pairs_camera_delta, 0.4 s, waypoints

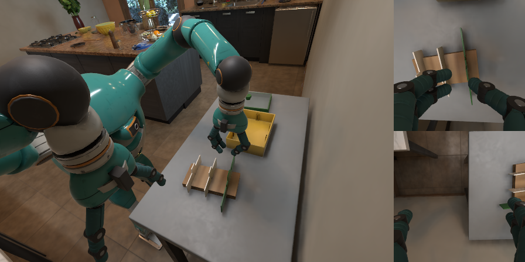R -114 142 329, 13 75 64, 43 -63 65, 126, tips 0 -75 146, 12 74 147, -12 74 147. L 90 53 544, 6 73 68, 85 32 -42, 22, tips 0 21 144, 12 -18 145, -12 -18 145. Base. Camera 552, -13 -75 -64

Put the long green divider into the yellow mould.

R: position x=+0 y=+0 z=+0 | L: position x=-2 y=+52 z=+7 rotation rx=-1.3 ry=-9.6 rz=-7.5 grip=+8 thumb thumb_x=+0 thumb_y=+3 thumb_z=+1 index index_x=+0 index_y=-5 index_z=+2 middle middle_x=+0 middle_y=-5 middle_z=+2 | base forward=+0 left=+0 turn_left=+0.0
